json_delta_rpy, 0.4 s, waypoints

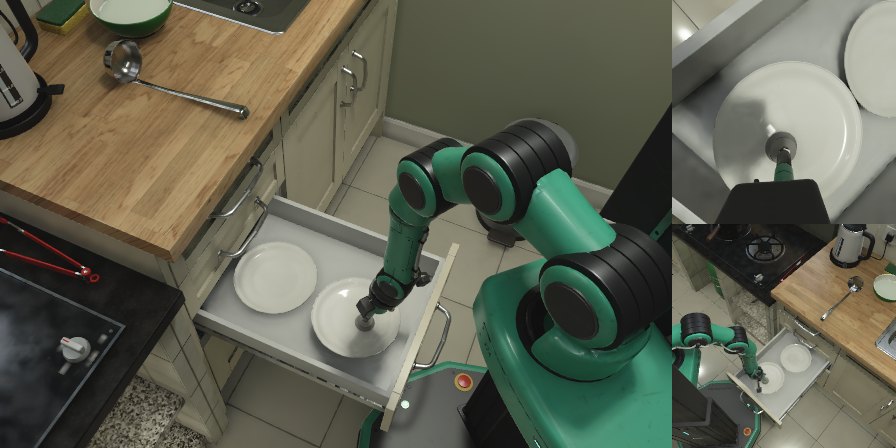R 159 -336 507, 13 -19 -97, 15 -97 20, 0. Camera 446 185 1715, -22 -54 -81, -94 35 2

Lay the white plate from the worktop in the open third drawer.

{"arm": {"position": {"x": 0.0, "y": 0.1, "z": -26.3}, "rotation": {"roll": -0.6, "pitch": -0.4, "yaw": 0.0}}}
